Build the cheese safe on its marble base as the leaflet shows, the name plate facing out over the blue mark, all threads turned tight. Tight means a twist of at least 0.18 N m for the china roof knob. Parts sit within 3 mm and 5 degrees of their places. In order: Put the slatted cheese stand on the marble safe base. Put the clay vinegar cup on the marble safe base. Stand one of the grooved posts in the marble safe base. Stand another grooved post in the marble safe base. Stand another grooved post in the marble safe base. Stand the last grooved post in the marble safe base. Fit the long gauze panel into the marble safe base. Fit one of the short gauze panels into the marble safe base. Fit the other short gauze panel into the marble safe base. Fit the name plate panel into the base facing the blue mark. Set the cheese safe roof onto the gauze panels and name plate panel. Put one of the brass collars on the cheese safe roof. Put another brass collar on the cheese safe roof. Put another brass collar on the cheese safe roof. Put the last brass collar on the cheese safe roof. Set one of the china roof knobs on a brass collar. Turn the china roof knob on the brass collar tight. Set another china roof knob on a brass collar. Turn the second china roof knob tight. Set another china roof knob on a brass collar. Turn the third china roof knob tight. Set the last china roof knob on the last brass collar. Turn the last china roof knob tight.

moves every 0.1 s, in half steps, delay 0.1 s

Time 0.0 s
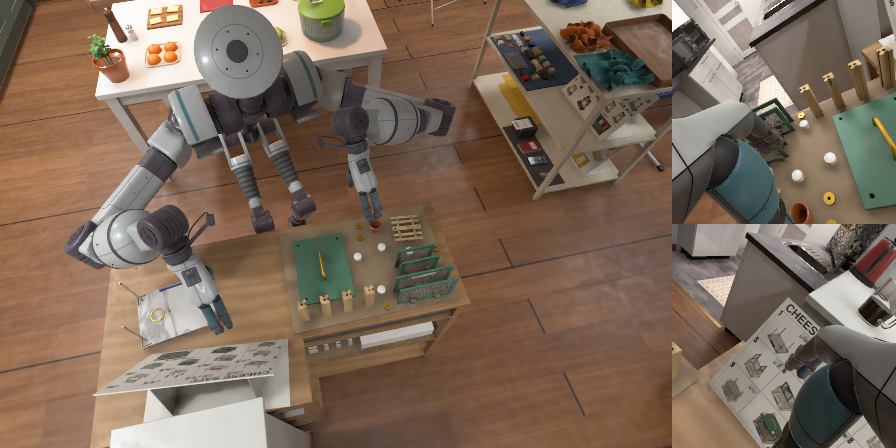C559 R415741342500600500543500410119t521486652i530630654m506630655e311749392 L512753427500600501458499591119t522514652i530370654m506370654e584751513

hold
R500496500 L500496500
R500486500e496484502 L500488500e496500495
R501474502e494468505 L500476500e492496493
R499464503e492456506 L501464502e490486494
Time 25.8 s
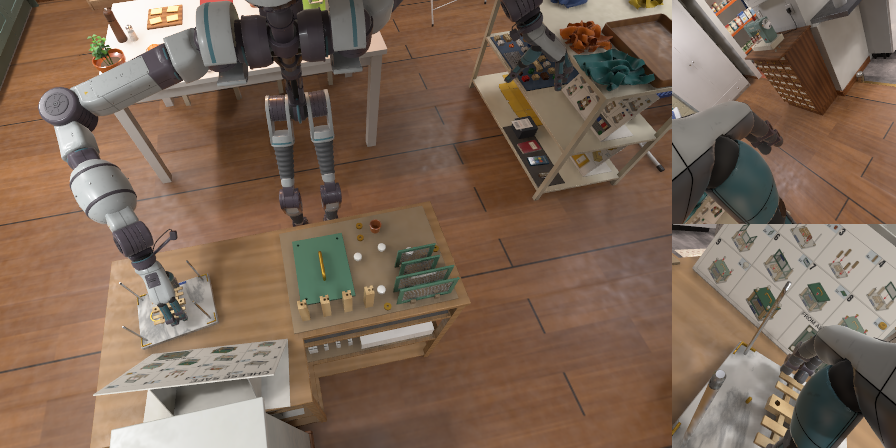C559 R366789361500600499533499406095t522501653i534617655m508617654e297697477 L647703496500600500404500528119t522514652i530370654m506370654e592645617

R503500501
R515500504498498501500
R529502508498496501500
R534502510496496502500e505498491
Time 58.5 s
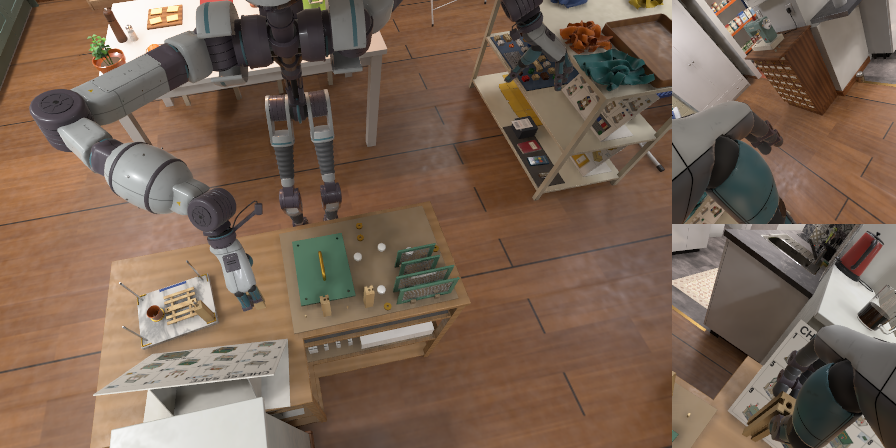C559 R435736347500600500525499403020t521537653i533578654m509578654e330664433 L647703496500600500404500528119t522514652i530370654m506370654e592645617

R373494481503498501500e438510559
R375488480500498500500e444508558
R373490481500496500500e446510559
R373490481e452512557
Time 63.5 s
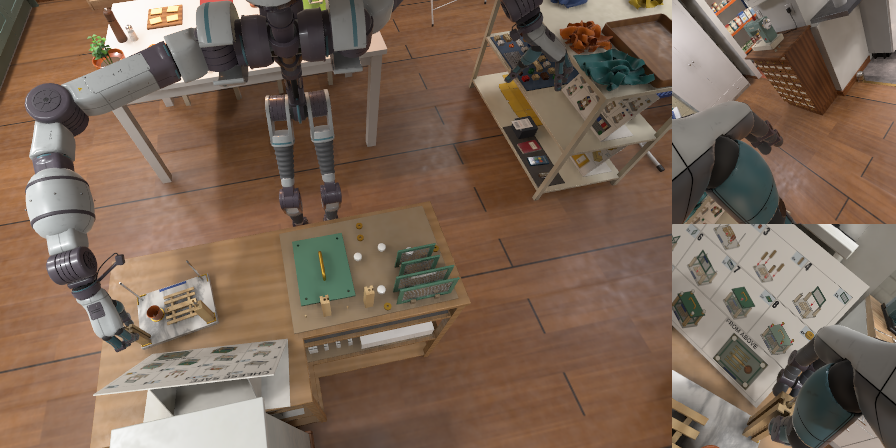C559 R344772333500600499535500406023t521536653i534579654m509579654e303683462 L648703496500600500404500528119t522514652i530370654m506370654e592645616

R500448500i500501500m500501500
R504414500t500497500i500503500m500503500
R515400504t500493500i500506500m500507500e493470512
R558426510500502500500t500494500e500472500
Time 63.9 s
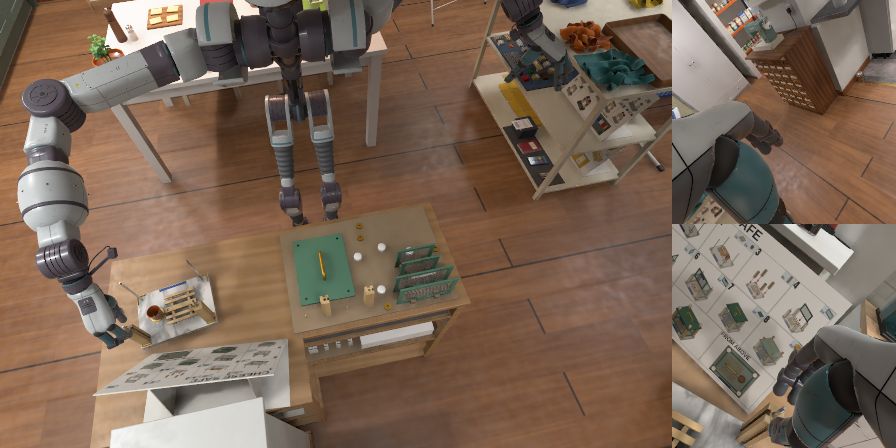C559 R344759333500600499535499406027t521534653i534582654m509582654e302681464 L647703496500600500404500528119t522514652i530370654m506370654e592645616

R601468516i500504500e510480484
R626496517502504499500e516486474
R630504515e523490465
R630508517500504500500e528492457
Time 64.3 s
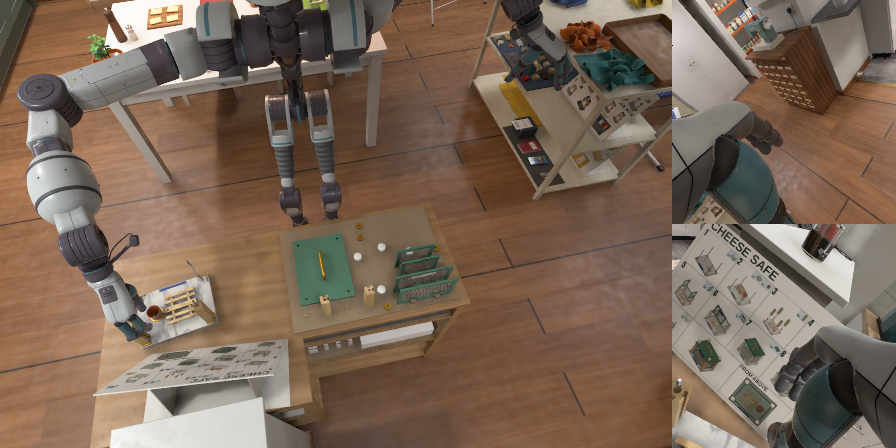C559 R365752337500600499532499405037t521529653i534587654m509587654e303676462 L648703496500600500404500528119t522514652i530370654m506370654e592645617

R629506518500504500500e533492453
R628506520500504500500e536494451
R629506520500504500500e543494446
R629508520500504500500e546496444
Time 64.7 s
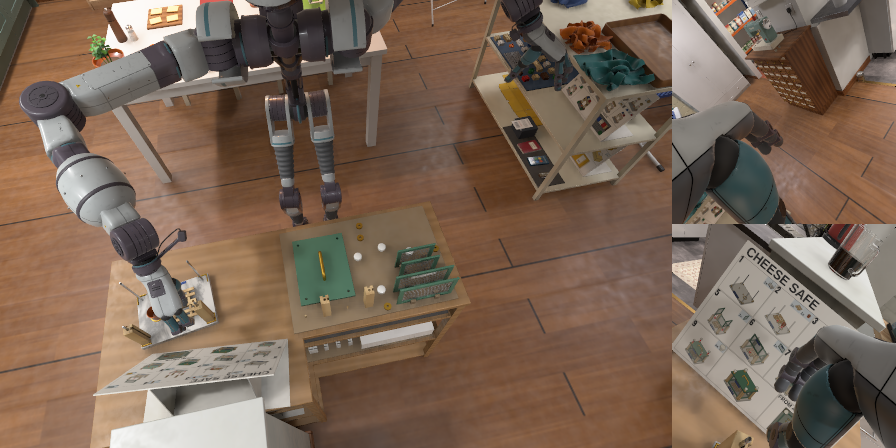C559 R393753340500600499529500404037t521529653i534587654m509587654e310674453 L647703496500600500404500528119t522514652i530370654m506370654e592645616

R629516520e554504438
R629514518500504500500e559504438
R629512518e563502438
R627514519500504500500e571504437
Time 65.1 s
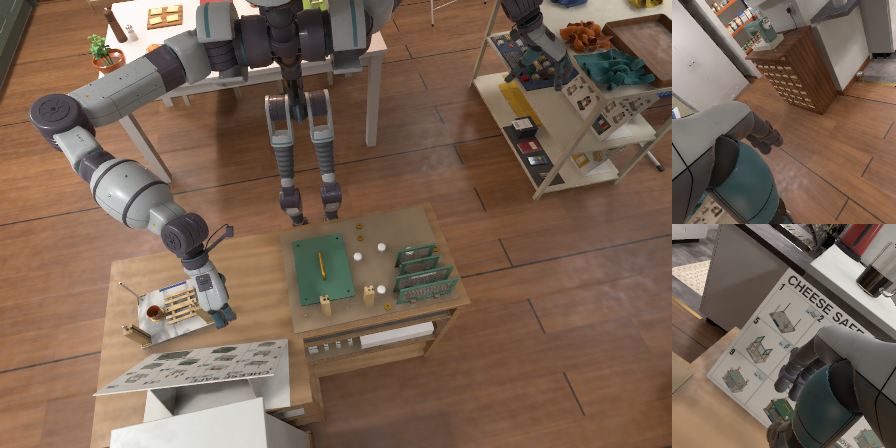C559 R420756344500600500526500404037t521529653i534587654m509587654e321674440 L647703496500600500404500528119t522514652i530370654m506370654e592645616

R627518519500504500500e578506436
R629514518500504500500e583506438
R629516518500504500500e588510439
R629514518e595510443
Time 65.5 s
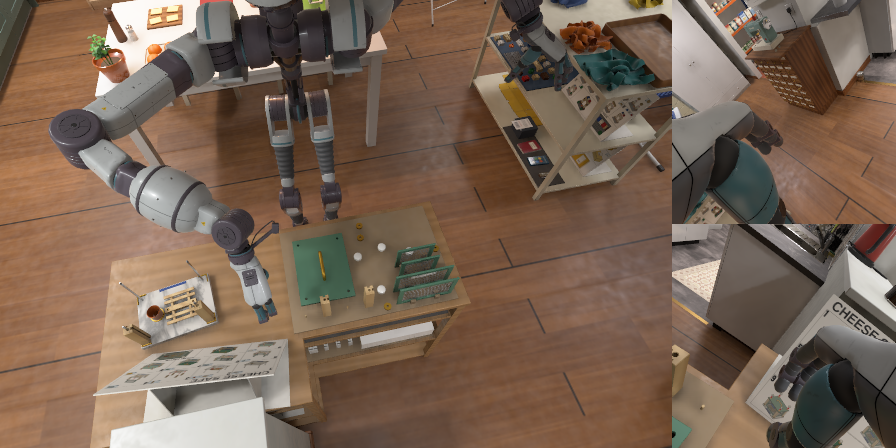C559 R448759348500600500523500403037t521529653i534587654m509587654e338675426 L648703496500600500404500528119t522514652i530370654m506370654e592645616

R627516519500504500500e599512448
R619512516e594510455
R605514516500504500500e588512462
R580512514e569512473
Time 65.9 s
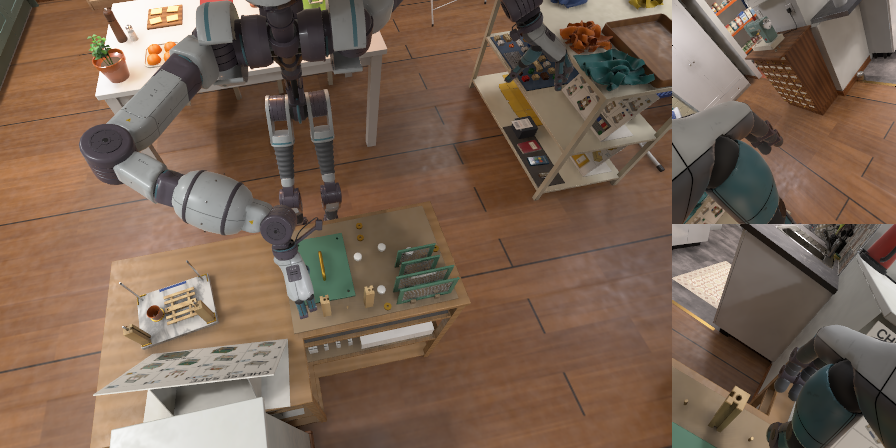C559 R474762352500600501521501402037t521529653i534587654m509587654e358677415 L648703496500600500404500528119t522514652i530370654m506370654e592645616

R555502509e546506485
R527502505499500498500e523504493
hold
hold
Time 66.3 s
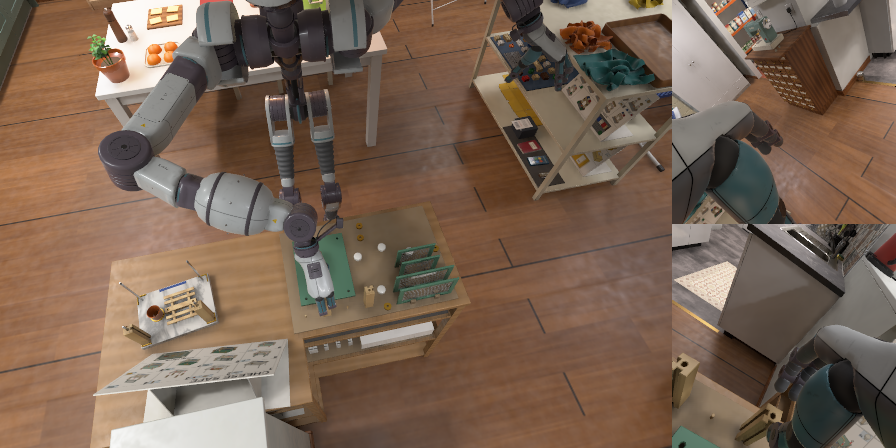C559 R484763354500600500520500402037t521529653i534587654m509587654e370679410 L648703496500600500404500528119t522514652i530370654m506370654e592645616

hold
R500518500
R500534500
R500544500
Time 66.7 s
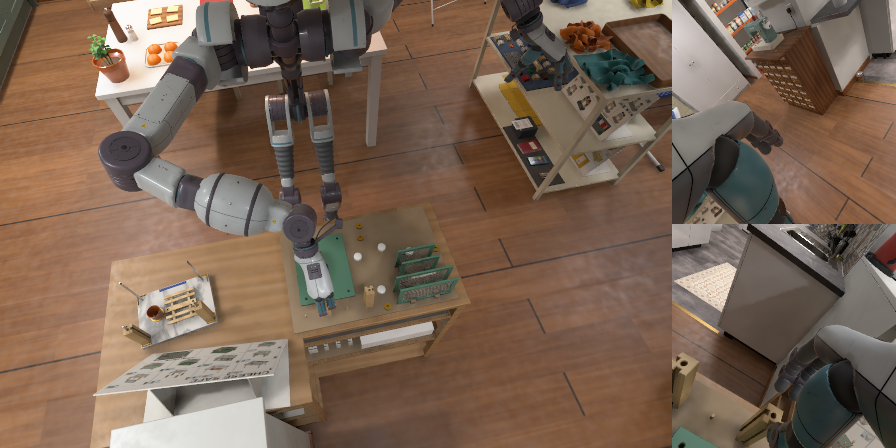C559 R484766354500600500520500402037t521529653i534587654m509587654e369680411 L648703496500600500404500528119t522514652i530370654m506370654e592645617

R499538498e508518498
R500532500
R501524502
R501516502
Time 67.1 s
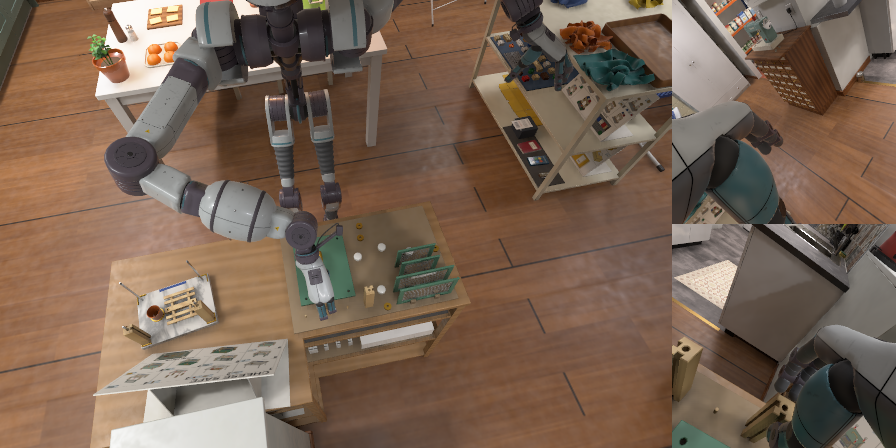C559 R484773354500600501520500402037t521529653i534587654m509587654e370684410 L648703496500600500404500528119t522514652i530370654m506370654e592645617

hold
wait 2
Rt500504500i500498500m500497500
Rt500505500i500496500m500495500
Rt500505500m500495500
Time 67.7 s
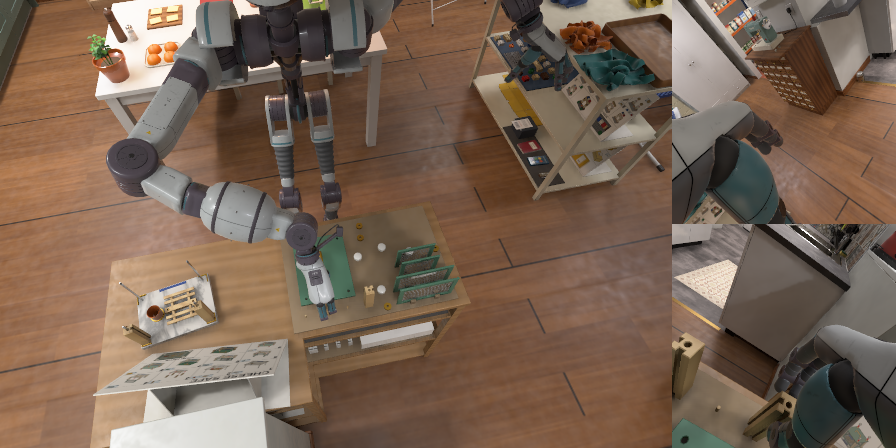C559 R484774354500600500520500402034t521531653i534586654m509586654e371685410 L648703496500600500404500528119t522514652i530370654m506370654e592645617

Rt500504500i500496500m500495500
Rt500503500i500496500m500495500
Rt500503500i500496500m500495500
Rt500503500i500496500m500495500
